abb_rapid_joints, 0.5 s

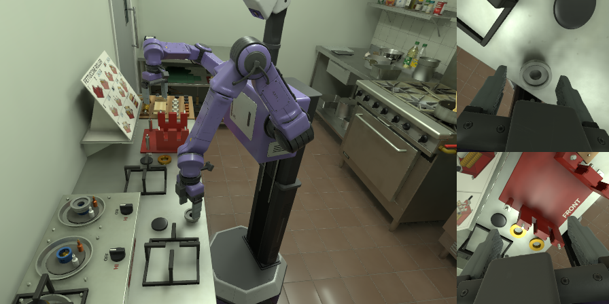R joints 155 84 42 124 60 125 -125, 386 -350 247, 0 0 -100, -87 -50 0, 94. L joints 149 -6 9 127 7 -24 31, 390 187 70, 0 0 -100, 25 -97 0, 72. Torso joints 793. Base. Camera 605 857 771, -38 -74 -55, -91 40 9
T_ROB_R: MoveAbsJ [154.6,83.7,42.4,123.7,60.5,125.1,-125.3], vmax, fine, tool0;
T_ROB_R: g_MoveTo 94.0;
T_ROB_L: MoveAbsJ [148.9,-5.9,9.0,127.3,6.6,-24.4,31.3], vmax, fine, tool0;
T_ROB_L: g_MoveTo 71.6;
Set_torso [793.4];
Set_base [0.0,0.0,0.0];

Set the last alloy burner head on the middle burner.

T_ROB_L: MoveAbsJ [146.2,-7.9,10.7,128.6,6.6,-19.3,31.5], vmax, fine, tool0;
